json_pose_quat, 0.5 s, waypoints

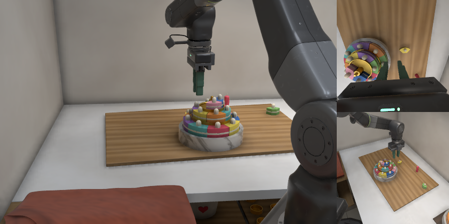R 549 -358 127, 0 1 -100, 72 -69 -1, 26. Base. Camera -46 599 462, 56 -76 -34, -80 -59 0
{"arm": {"position": [0.549, -0.358, 0.127], "rotation": [0.003, -0.920, -0.392, 0.001], "gripper": 0.026}, "base": [0.000, 0.000, 0.000]}

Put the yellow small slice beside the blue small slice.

{"arm": {"position": [0.597, -0.380, 0.077], "rotation": [-0.001, -0.922, -0.388, 0.001]}}
